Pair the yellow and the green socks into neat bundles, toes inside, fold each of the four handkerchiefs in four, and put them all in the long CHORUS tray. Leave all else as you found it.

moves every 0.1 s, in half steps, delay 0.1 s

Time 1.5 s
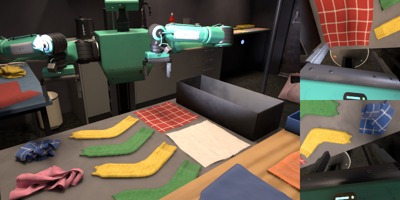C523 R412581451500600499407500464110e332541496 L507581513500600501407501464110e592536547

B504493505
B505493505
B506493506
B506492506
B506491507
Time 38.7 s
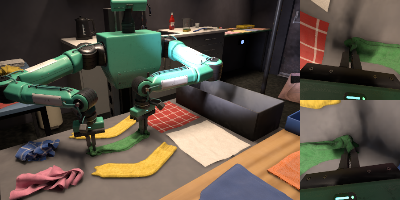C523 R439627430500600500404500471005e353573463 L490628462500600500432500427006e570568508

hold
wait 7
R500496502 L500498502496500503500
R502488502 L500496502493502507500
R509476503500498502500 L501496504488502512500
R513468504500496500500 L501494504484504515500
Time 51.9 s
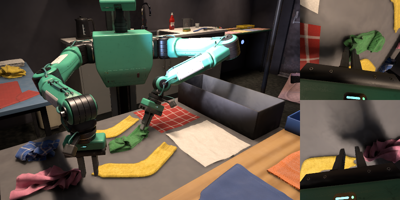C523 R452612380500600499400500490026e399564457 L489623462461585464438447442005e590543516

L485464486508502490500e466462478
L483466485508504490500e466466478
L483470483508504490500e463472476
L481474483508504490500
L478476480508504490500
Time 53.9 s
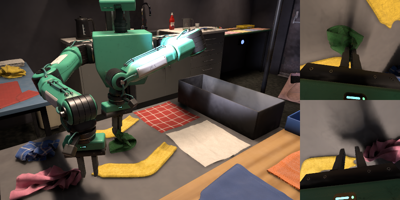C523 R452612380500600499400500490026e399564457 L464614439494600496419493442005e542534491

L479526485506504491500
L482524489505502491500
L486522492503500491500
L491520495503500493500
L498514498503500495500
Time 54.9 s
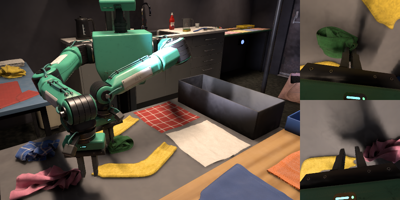C523 R452612380500600499400500490026e399564457 L458623434504600503417505444005e527541487

L502498502500500500523
hold
hold
L501498504
hold
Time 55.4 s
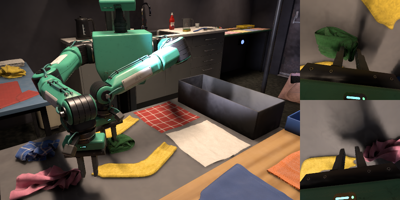C523 R452612380500600499400500490026e399564457 L458623434505600503417505444028e527541488

hold
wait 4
L502488502500502502500
L502478500499506504500
L500468500497508505500
L500466502497508505500
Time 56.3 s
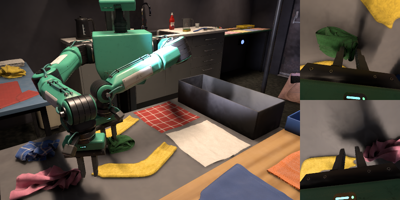C523 R452612380500600499400500490026e399564457 L458621434503600503416504446028e528540488

L500472502497506505500
L500480502499504504500
L500488502498504502500
hold
L502498502500500500500
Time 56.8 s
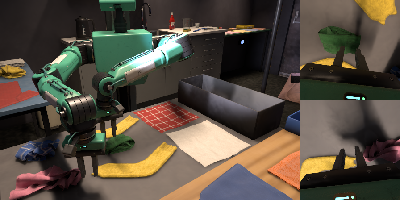C523 R452612380500600499400500490026e399564457 L458615434500600500413500450028e531538488

hold
hold
hold
L503496504500508500540
L505492505500516500540e500498500
L507490507500526500540e504496501
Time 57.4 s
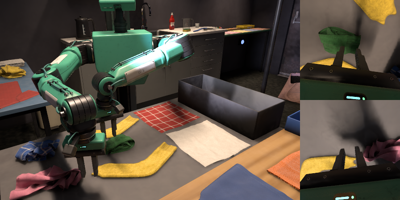C523 R452612380500600499400500490026e399564457 L458615434500600501412500453048e531538489

L509488506498532500540
L509488506498536500534
L509490506500536500500
L509492506500536500500
L509492506500536500500
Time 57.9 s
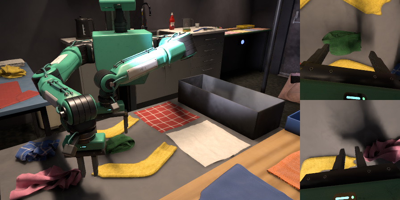C523 R452612380500600499400500490026e399564457 L460613435500600500402500481105e534537489

L510492508500534500500
L508494509500534500500e504498501
L509496506500536500500
L509496505498536500500
L509498506498534500500
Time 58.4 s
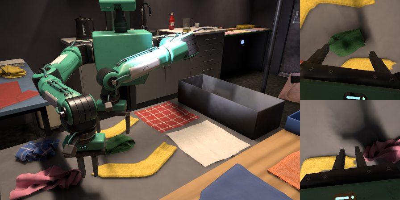C523 R452612380500600499400500490026e399564457 L462612436500600500400500510105e536537490

L507498507500534500500
L507498505500536500500
L507498505500536500500
L507500507500534500500
L507502507500534500500e504506499
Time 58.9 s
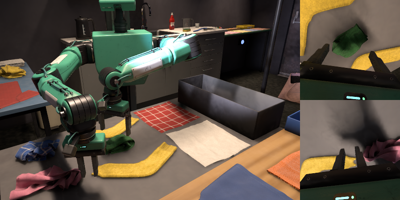C523 R452612380500600499400500490026e399564457 L464612437500600500409500541105e539538490

L507502507500536500500e502502500
L507502505500536500500
L507504505500534500500
L507504505500534500500
L505504505498532500500
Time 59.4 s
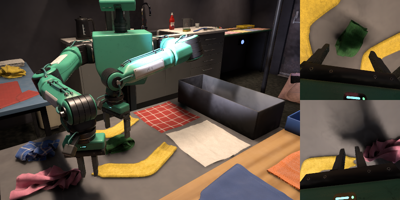C523 R452612380500600499400500490026e399564457 L466613438500600501428500569105e541540490

L505502505498528500500
L505502505500520500500
L503502504500514500500
L503500504500508500500
hold
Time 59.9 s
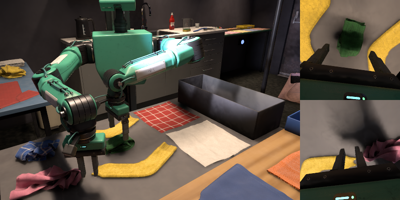C523 R452612380500600499400500490026e399564457 L467614439500600500443500582105e543541490

L500498502
hold
L500500502
L500508500
L498520500
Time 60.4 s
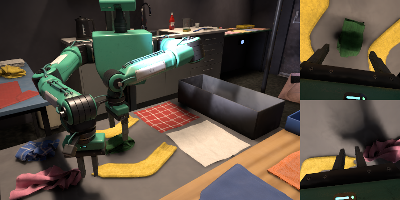C523 R452612380500600499400500490026e399564457 L467614439500600500444500583105e543541490

L496534499e487516494
L495540497e487522494
L495540497
L496536499
L498526498
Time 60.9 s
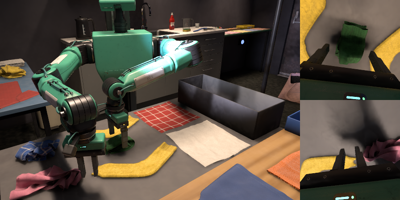C523 R452612380500600499400500490026e399564457 L465624438500600500444500583105e540547489

L498518500
hold
L500502502
hold
hold
L500500502
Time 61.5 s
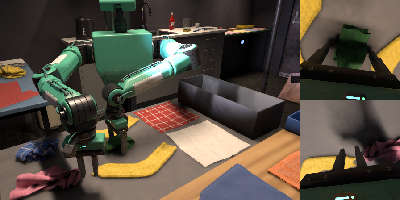C523 R452612380500600499400500490026e399564457 L465627437500600500444500583105e539549488

L500502502
L500504502
L502504502
L502504502
hold
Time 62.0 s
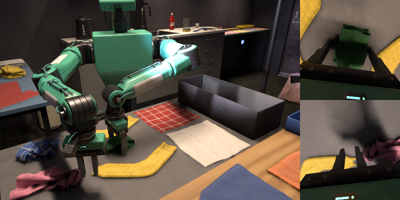C523 R452612380500600499400500490026e399564457 L465629437500600500444500583105e539550488

L500500502
L500500502
hold
L500500502
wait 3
L502498502498500500497
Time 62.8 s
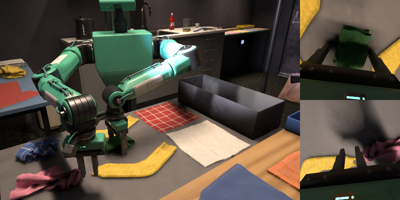C523 R452612380500600499400500490026e399564457 L465629437500600500444500583105e539550488

hold
L502498502500500500497
hold
L500498502500500500497
hold
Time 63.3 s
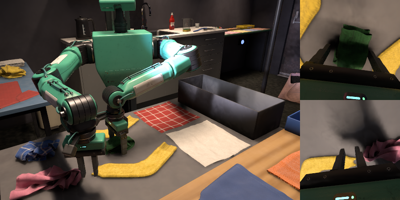C523 R452612380500600499400500490026e399564457 L465629437500600500444500583095e539550488

L500498502500500500497
hold
L500498502500500500497
hold
L500498502500500500497
